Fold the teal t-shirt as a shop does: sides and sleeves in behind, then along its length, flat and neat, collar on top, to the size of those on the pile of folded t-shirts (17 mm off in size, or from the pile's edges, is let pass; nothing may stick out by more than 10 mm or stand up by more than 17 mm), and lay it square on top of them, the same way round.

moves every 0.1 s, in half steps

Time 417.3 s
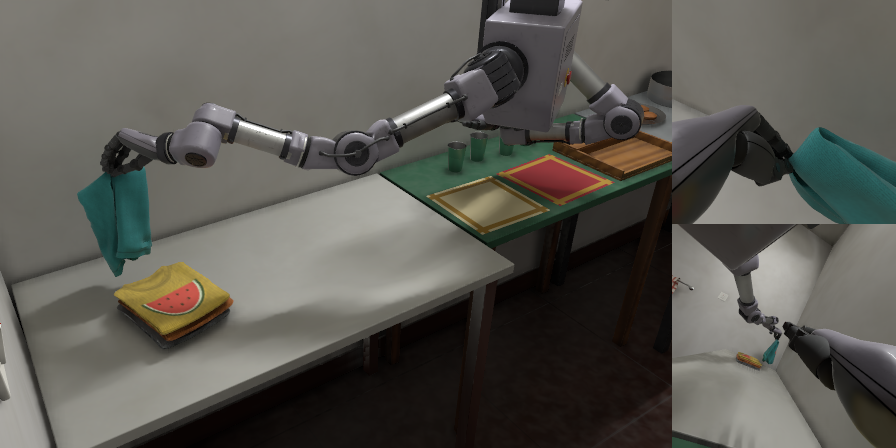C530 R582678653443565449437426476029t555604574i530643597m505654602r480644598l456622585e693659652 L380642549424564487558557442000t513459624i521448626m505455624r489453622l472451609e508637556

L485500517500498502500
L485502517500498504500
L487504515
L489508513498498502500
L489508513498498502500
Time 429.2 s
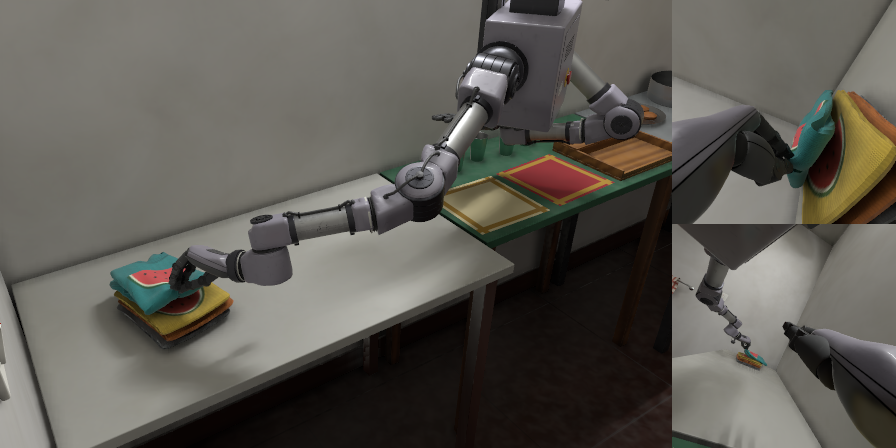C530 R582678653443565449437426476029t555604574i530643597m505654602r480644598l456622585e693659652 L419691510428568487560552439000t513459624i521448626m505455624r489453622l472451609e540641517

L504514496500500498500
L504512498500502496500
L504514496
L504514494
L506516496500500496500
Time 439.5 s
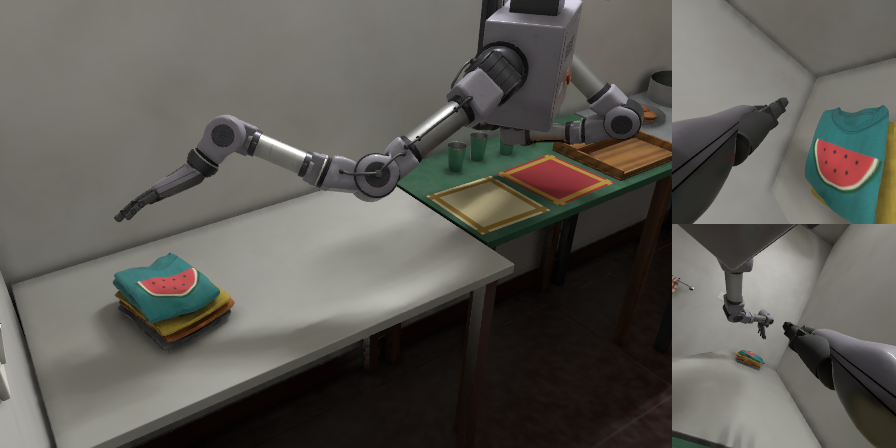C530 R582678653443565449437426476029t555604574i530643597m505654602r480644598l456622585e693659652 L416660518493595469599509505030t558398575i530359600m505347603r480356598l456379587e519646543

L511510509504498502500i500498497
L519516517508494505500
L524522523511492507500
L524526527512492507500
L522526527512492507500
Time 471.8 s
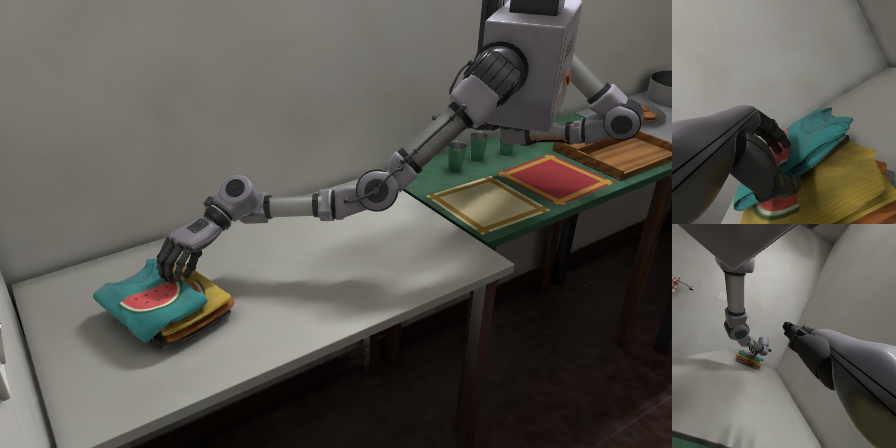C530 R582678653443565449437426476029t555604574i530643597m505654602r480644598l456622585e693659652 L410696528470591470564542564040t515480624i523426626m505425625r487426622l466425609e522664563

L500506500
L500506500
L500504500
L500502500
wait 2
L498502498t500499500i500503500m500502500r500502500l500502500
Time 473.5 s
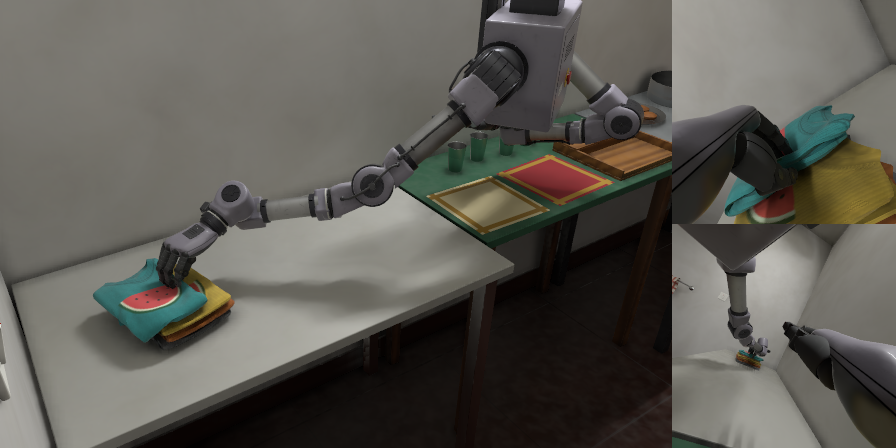C530 R582678653443565449437426476029t555604574i530643597m505654602r480644598l456622585e693659652 L408699526470591470564542564014t515470624i521442625m505440625r488440622l469439609e520661564

Lt500496500i500504500m500505500r500505500l501505500
Lt500495500i500505500m500505500r500506500l501505500
Lt500494500i499506500m500506500r501506500l501505500
Lt500494500i499506500m500506500r501506500l501505500
L500502500t500492499i499508498m500507499r501506499l501505500
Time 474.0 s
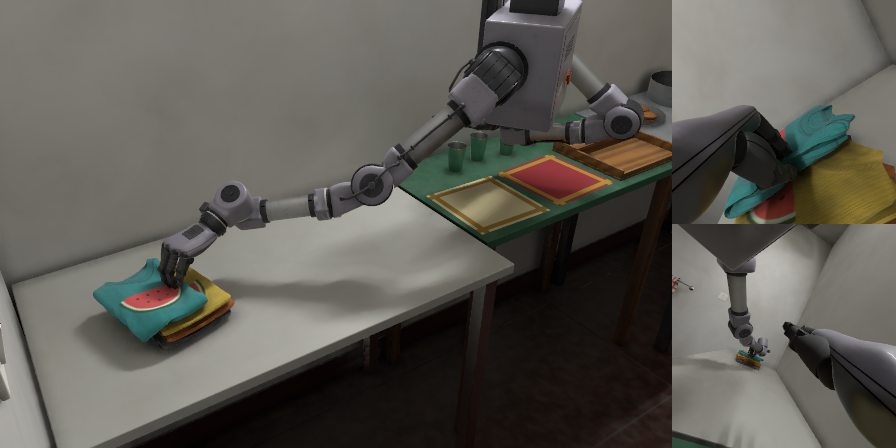C530 R582678653443565449437426476029t555604574i530643597m505654602r480644598l456622585e693659652 L408699526470591470564542564006t515467625i521446627m505446627r489448622l471447609e520661565

Lt500496499m500508499l501505500
Lt502480494i499511496m500506497
Lt504464485i499518492m500510494r500502500
Lt506453476i498524488m500513492
hold
hold
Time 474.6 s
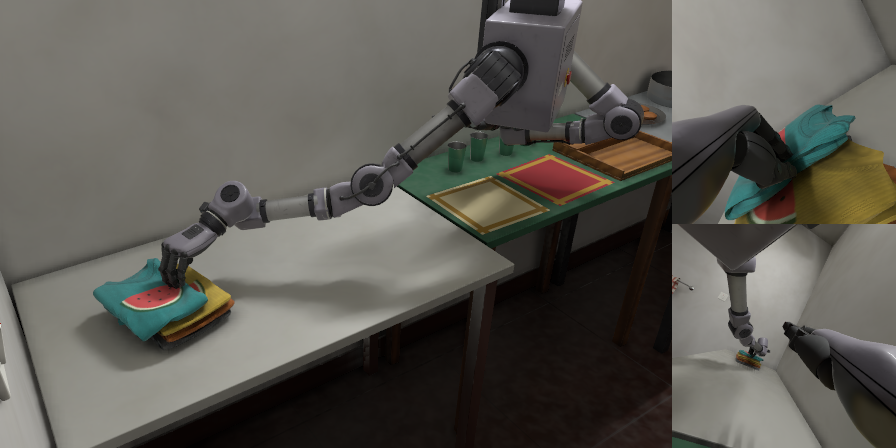C530 R582678653443565449437426476029t555604574i530643597m505654602r480644598l456622585e693659652 L408698526470591470564542564002t514466625i521450626m505449626r489451622l472452609e519661565

hold
L502502502
L502498502
L502496502
L502496502
L504498504
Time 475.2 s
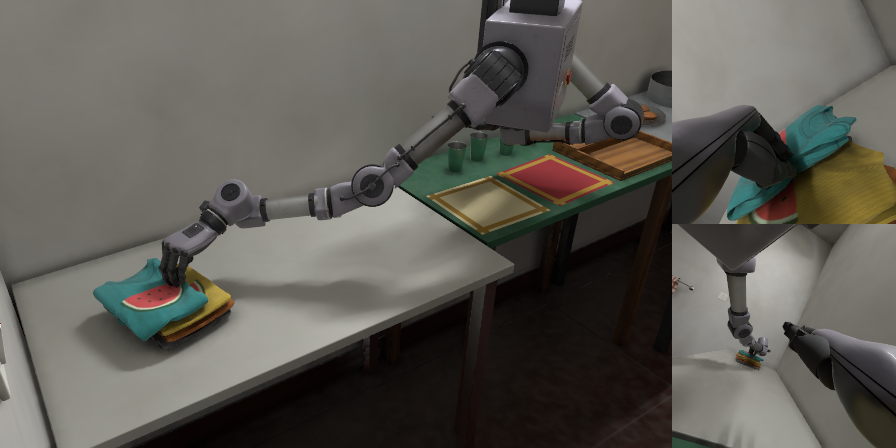C530 R582678653443565449437426476029t555604574i530643597m505654602r480644598l456622585e693659652 L408698526470591470564542564001t514465625i521450626m505449626r489451623l472452609e520661564

L504498504
L504498506
L504498506
L507500508
L508500505
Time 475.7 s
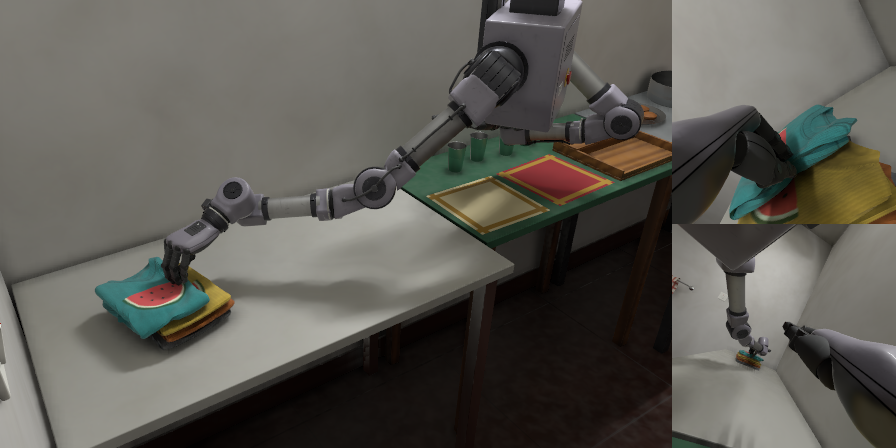C530 R582678653443565449437426476029t555604574i530643597m505654602r480644598l456622585e693659652 L409697527470591470564542564001t514465625i521449626m505449626r489451623l472452609e521663564

L507500508
L506500506
L507500508
L509500507
L507500508
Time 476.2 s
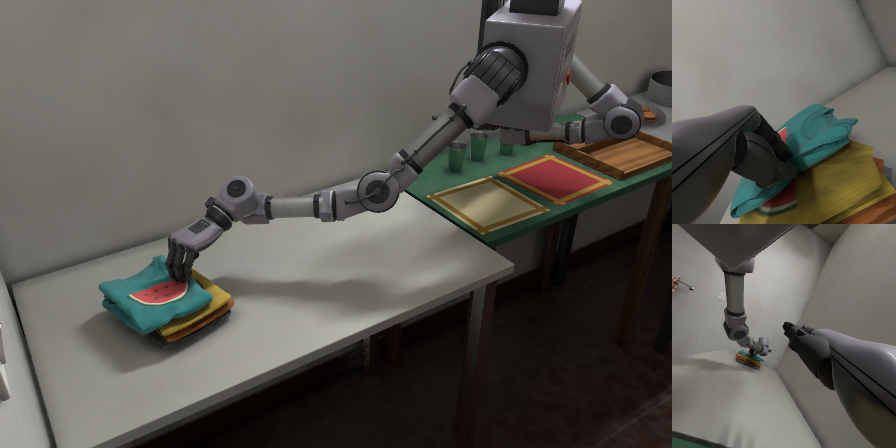C530 R582678653443565449437426476029t555604574i530643597m505654602r480644598l456622585e693659652 L411697529470591470564542564001t514465625i521449626m505449626r489451623l472452609e523665563

L504500506
hold
L502500502
hold
hold
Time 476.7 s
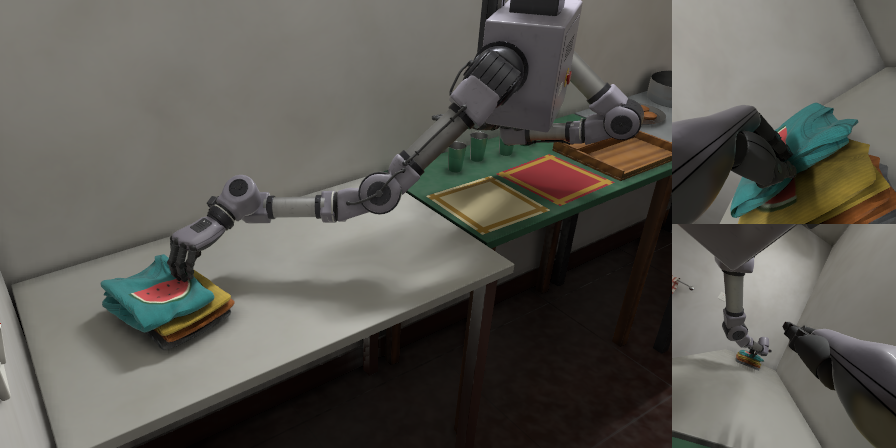C530 R582678653443565449437426476029t555604574i530643597m505654602r480644598l456622585e693659652 L412697530470591470564542564001t514465625i521449626m505449626r489451623l472452609e524665563

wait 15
L504500502
L506500504
L506502506
L506502506
L506500506
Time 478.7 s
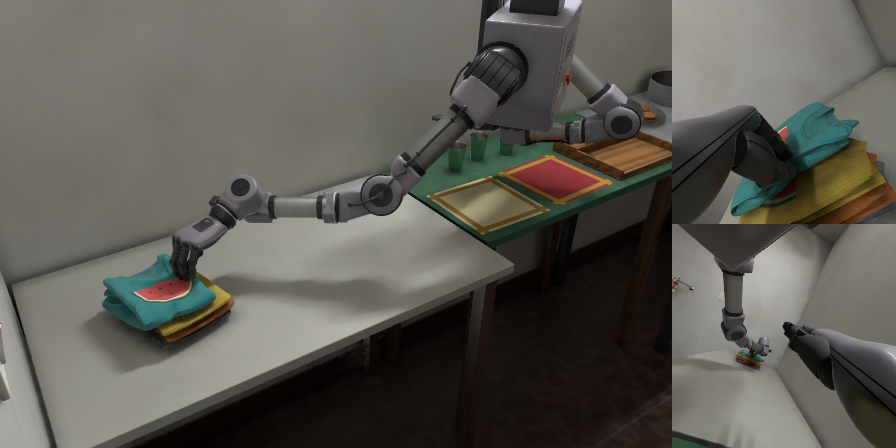C530 R582678653443565449437426476029t555604574i530643597m505654602r480644598l456622585e693659652 L413697531470591470564542564001t514465625i521449626m505449626r489451623l472452609e525667562

L508500505
L508500505
L506502506
L506502506
L508500505
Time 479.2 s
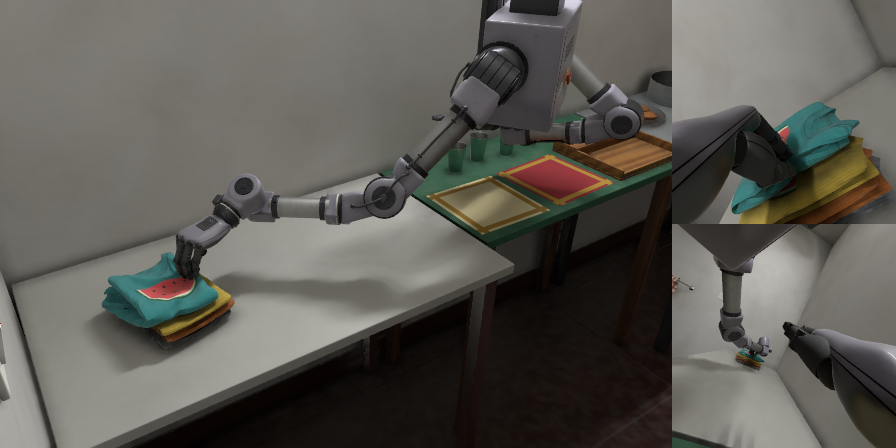C530 R582678653443565449437426476029t555604574i530643597m505654602r480644598l456622585e693659652 L415697532470591470564542564001t514465625i521449626m505449626r489451623l472452609e527668562

L508500505
L508500505
L507500508
L506502506
L506502506
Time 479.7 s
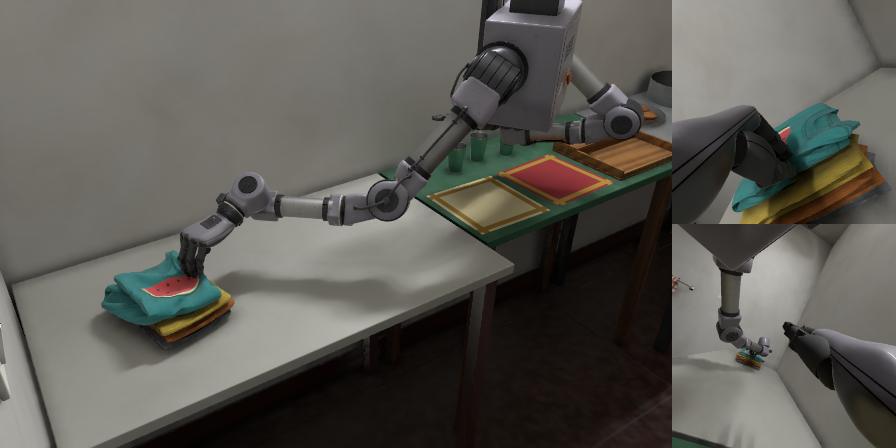C530 R582678653443565449437426476029t555604574i530643597m505654602r480644598l456622585e693659652 L417697534470591470564542564001t514465625i521449626m505449626r489451623l472452609e529669561

L506500506
L506500506
L506500504
L504500504
hold
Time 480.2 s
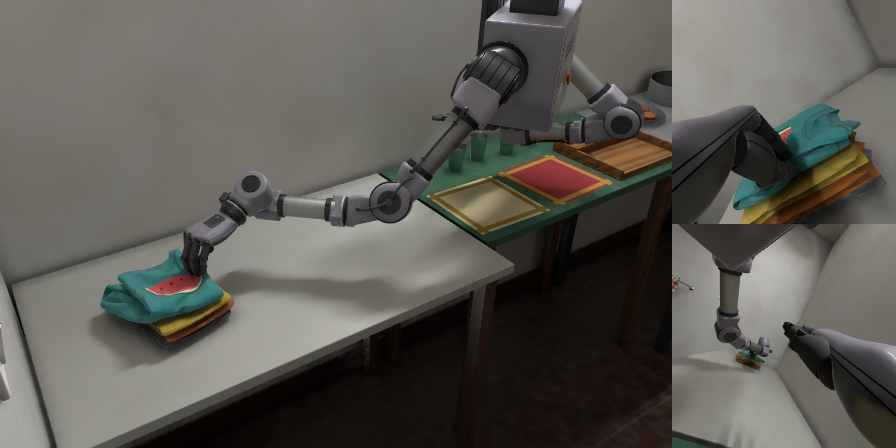C530 R582678653443565449437426476029t555604574i530643597m505654602r480644598l456622585e693659652 L418697535470591470564542564001t514465625i521449626m505449626r489451623l472452609e530670561

hold
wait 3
L502502502t506460480i498521490m500510494r500499500l499497501
L504504502t502485496i500497501m500489501r498480504l496480503
L504506504t500527502i504462503m500466503r496458503l492460499
L506504506t501548498i505450499m500454500r495449498l490455494
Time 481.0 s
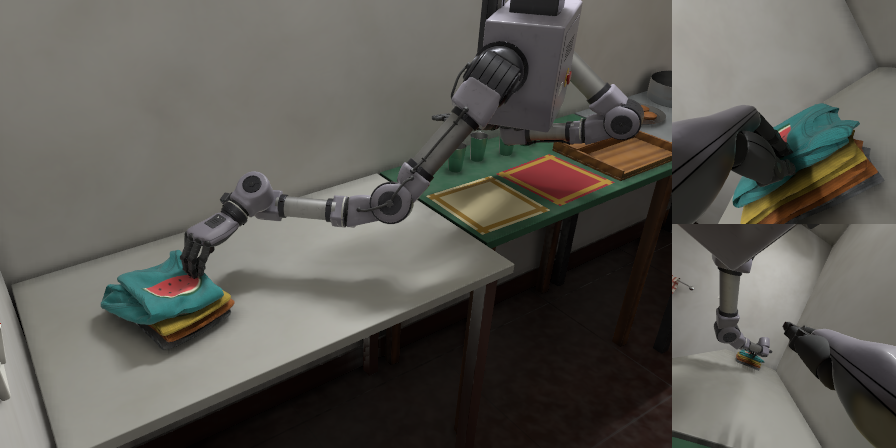C530 R582678653443565449437426476029t555604574i530643597m505654602r480644598l456622585e693659652 L419698535470591470564542564011t515464625i522439628m505436628r487431627l468432612e531671561

L506500506t501552496i504456496m500457496l493467492
L506502506i502477495m500475496
L504498506t500510497r499493498l499494497
L504498506m500498500
L504496504
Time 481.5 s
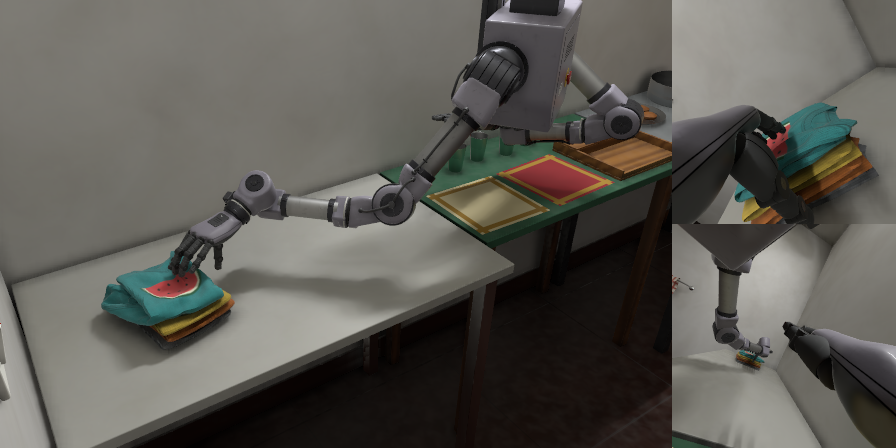C530 R582678653443565449437426476029t555604574i530643597m505654602r480644598l456622585e693659652 L420697537470591470564542564096t515513622i526395624m505393626r484394622l460399604e532672561

L504496504t500499501
L504494504
L504490504
L504480504
L502472502
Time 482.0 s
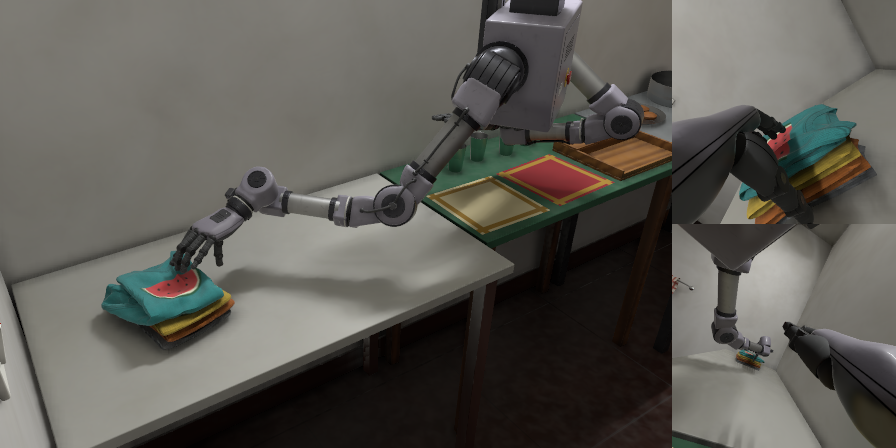C530 R582678653443565449437426476029t555604574i530643597m505654602r480644598l456622585e693659652 L421695538470591470564542564096t516512623i526394624m505393626r484393622l460398603e533672560

L502468500
L500466500500502498500
L500468500500506496500
L500470498499510492500
L500472496499514488500
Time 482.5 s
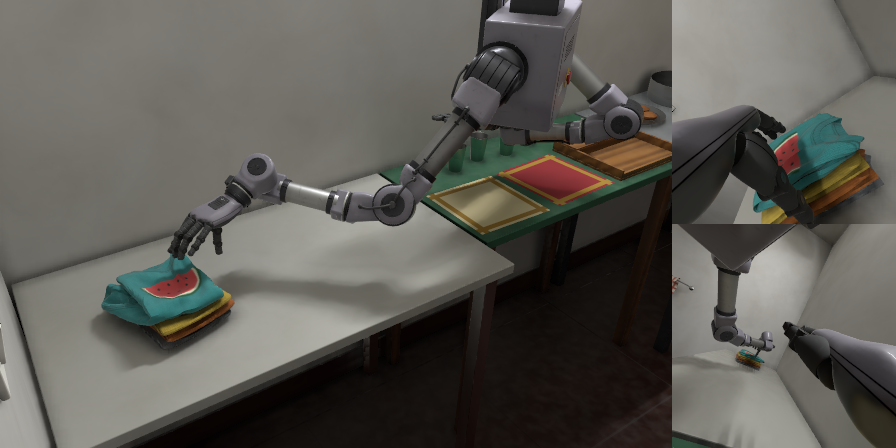C530 R582678653443565449437426476029t555604574i530643597m505654602r480644598l456622585e693659652 L421687538471591471568541561096t516512623i526394624m505393626r484393622l460398603e532670557

L498472494499518486500
L497472490499520486500
L499472486499518484500
L499474482499518484500
L499474482501520484500
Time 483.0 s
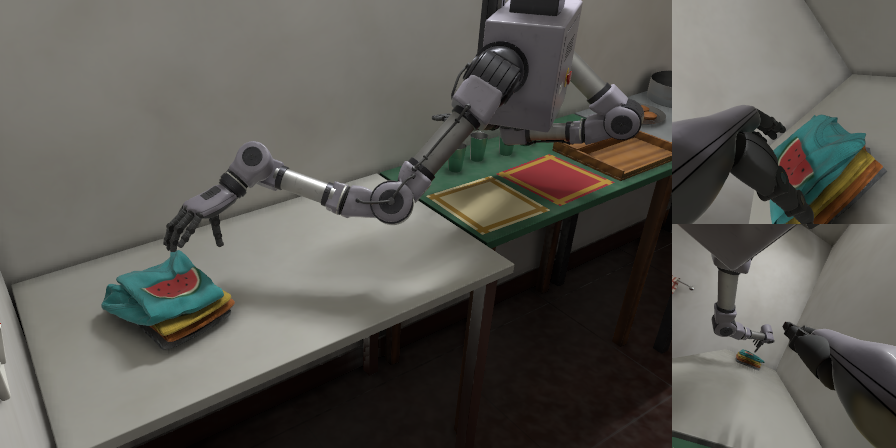C530 R582678653443565449437426476029t555604574i530643597m505654602r480644598l456622585e693659652 L421680535479594474582531549096t516512623i526394624m505393626r484393622l460398603e530665551

L499476478501520484500
L498478474499518486500
L496480470499520486500
L496482470499520484500
L496484468499518486500
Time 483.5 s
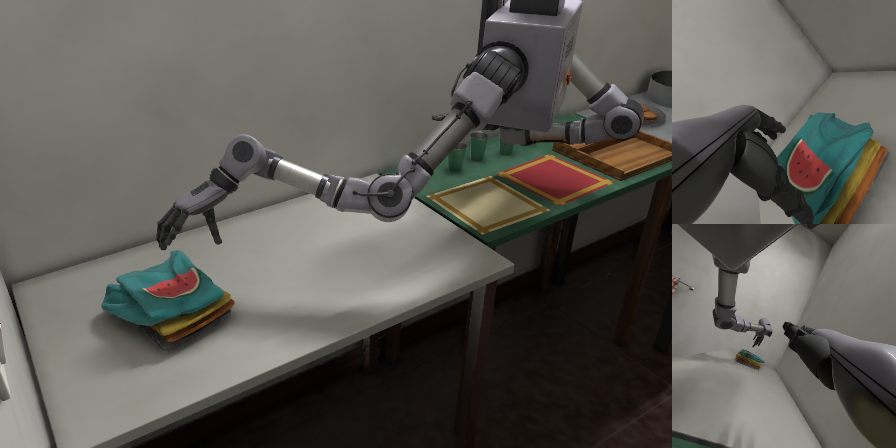C530 R582678653443565449437426476029t555604574i530643597m505654602r480644598l456622585e693659652 L421675528489597477593519533096t516512623i526394624m505393626r484393622l460398603e527658543

L498486466499518486500
L498490466499516486500
L496490466501516488500
L496492468501514488500
L496496468499514490500
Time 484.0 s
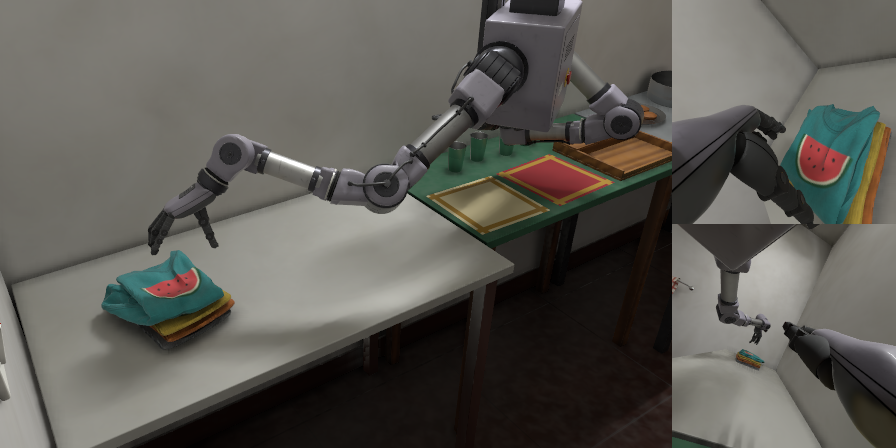C530 R582678653443565449437426476029t555604574i530643597m505654602r480644598l456622585e693659652 L421672520497598478598507518096t516512623i526394624m505393626r484393622l460398603e524650540

L496498470499512490500
L496498474499510492500
L497498484
L500500494
hold
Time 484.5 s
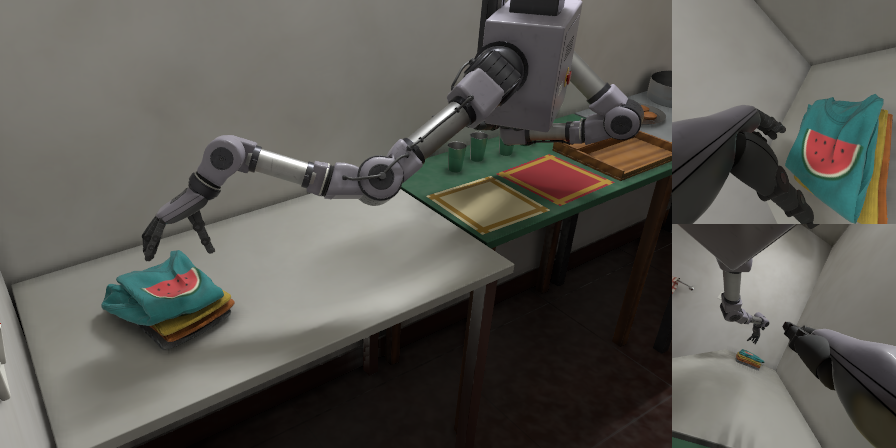C530 R582678653443565449437426476029t555604574i530643597m505654602r480644598l456622585e693659652 L420671514501597478599502511096t516512623i526394624m505393626r484393622l460398603e521646540

hold
hold
Lt515490503i501494497m500497499
Lt546462497i502482491m500485497r499493498l500498499
Lt559433480i504469480m500473492r498484494l499493496
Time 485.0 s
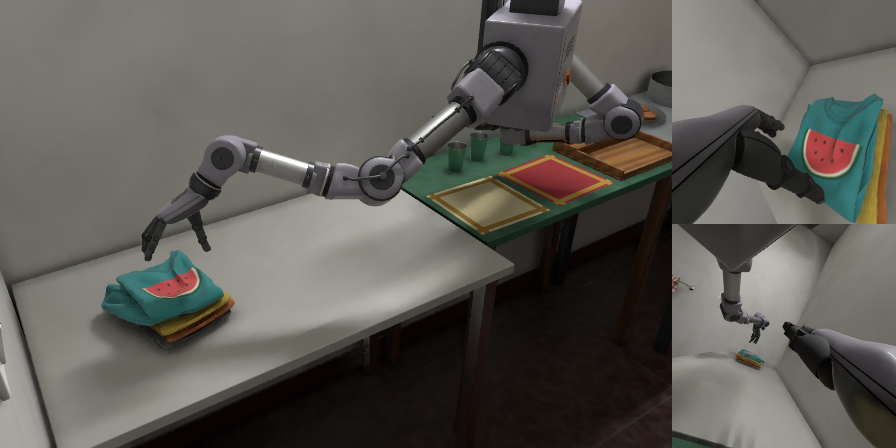C530 R582678653443565449437426476029t555604574i530643597m505654602r480644598l456622585e693659652 L420672515501597478599502512093t548492624i527384620m505384624r483389621l460397603e521646540

Lt540414460i504469476m500463482r497471484l497486489
Lt498419455i502482484r497474482l497485487
Lt481449470r498481484l497486486
Li501496495m500492493r499490491
Lt490493497m500494494r499495495
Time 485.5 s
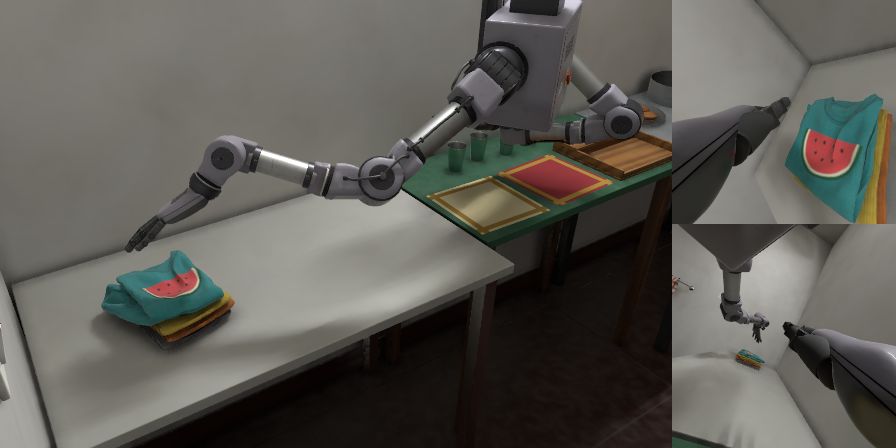C530 R582678653443565449437426476029t555604574i530643597m505654602r480644598l456622585e693659652 L420672515501597478599502512029t561399576i530362603m505349604r480356599l456381589e521646540

Lt494496498r500498498
L503506510502498502500
L507512520504496506500
L510518525507494508500t501500500i500496496
L512520527509492509500t501500500
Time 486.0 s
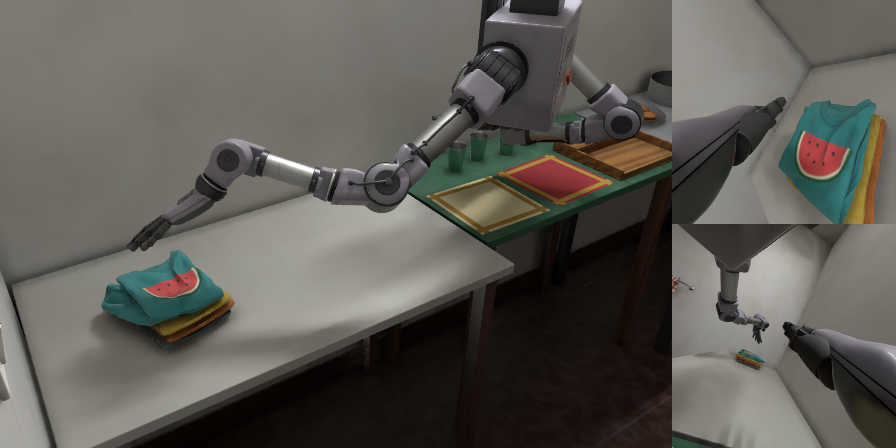C530 R582678653443565449437426476029t555604574i530643597m505654602r480644598l456622585e693659652 L421674519497598481599506515028t557396574i530360601m505346602r480355598l456381589e524649538

L508522530511492511500
L506526532511492511500i500497496
L506528532511490511500t498500500
L504530534511490511500
L502530532513490513500i500497496
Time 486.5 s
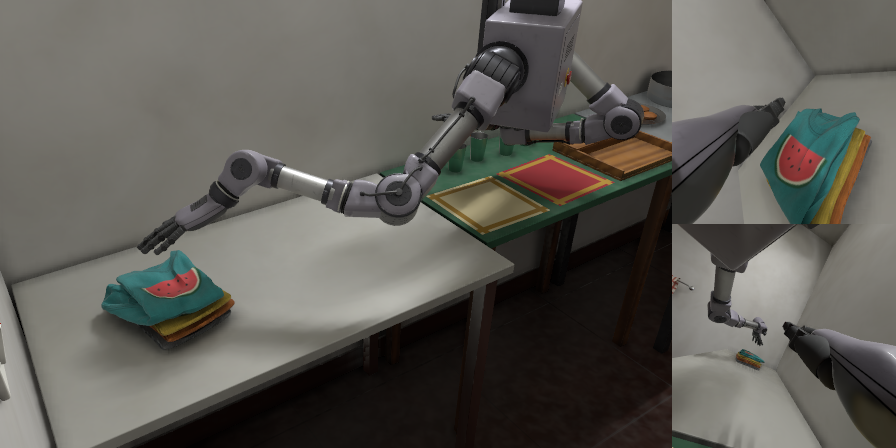C530 R582678653443565449437426476029t555604574i530643597m505654602r480644598l456622585e693659652 L422681527488599489596514524029t555396574i530358599m505346602r480355598l456380589e531655535

L500532530513490513500
L498536530513490513500
L494538530513490513500
L492536529511490515500i500498498
L490536525509490513500
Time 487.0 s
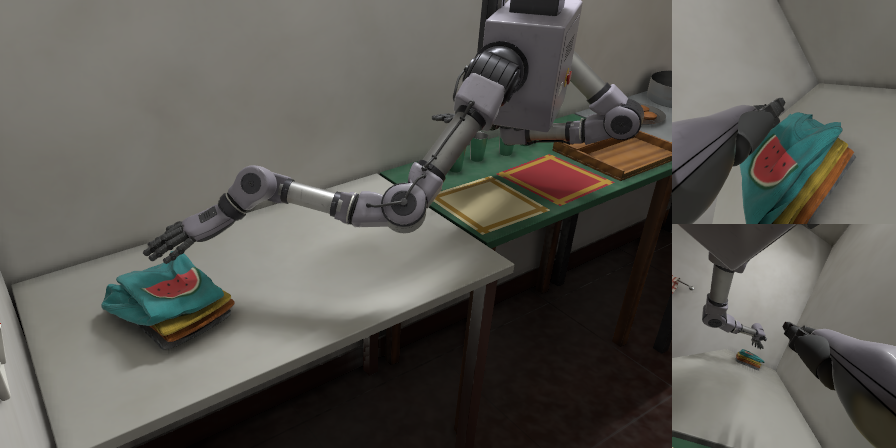C530 R582678653443565449437426476029t555604574i530643597m505654602r480644598l456622585e693659652 L421690535476597498591523535030t555396574i530357598m505346602r480355598l456380588e535662538

L487536523505488512500i500498497
L483536523499488510500i500498497
L481536523495488508500t500499500i500500499
L481536519493490509500i500501501
L481532515492490507500
